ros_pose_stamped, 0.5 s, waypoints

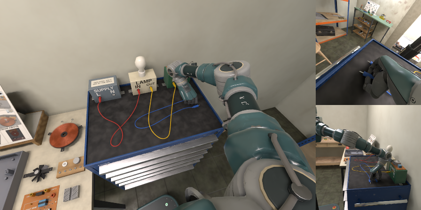R 503 -427 958, 1 -26 -96, -100 -5 1, 1, tips 18 34 106, 19 56 108, 7 44 68, -10 40 61, -21 40 55. Base. Head -25 52. Camera 123 -37 1568, 56 -26 -79, -42 -91 0
pose: {position: {x: 0.5032, y: -0.4271, z: 0.9585}, orientation: {x: 0.717, y: -0.684, z: 0.094, w: 0.094}}
gripper: {position: 0.0011}
thumb: {thumb_x: 0.0176, thumb_y: 0.0340, thumb_z: 0.1060}
index: {index_x: 0.0185, index_y: 0.0565, index_z: 0.1078}
middle: {middle_x: 0.0066, middle_y: 0.0438, middle_z: 0.0682}
ring: {ring_x: -0.0100, ring_y: 0.0404, ring_z: 0.0610}
little: {little_x: -0.0211, little_y: 0.0398, little_z: 0.0551}
base: {forward: 0.0000, left: 0.0000, turn_left: 0.000}
head: {pan: -0.429, tilt: 0.901}

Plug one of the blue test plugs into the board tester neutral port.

pose: {position: {x: 0.5026, y: -0.4273, z: 0.9776}, orientation: {x: 0.718, y: -0.683, z: 0.094, w: 0.094}}
gripper: {position: 0.0000}
thumb: {thumb_x: 0.0176, thumb_y: 0.0366, thumb_z: 0.1048}
index: {index_x: 0.0195, index_y: 0.0526, index_z: 0.1063}
middle: {middle_x: 0.0066, middle_y: 0.0448, middle_z: 0.0648}
ring: {ring_x: -0.0100, ring_y: 0.0409, ring_z: 0.0583}
little: {little_x: -0.0211, little_y: 0.0403, little_z: 0.0531}
base: {forward: 0.0004, left: -0.0002, turn_left: 0.001}
head: {pan: -0.424, tilt: 0.899}
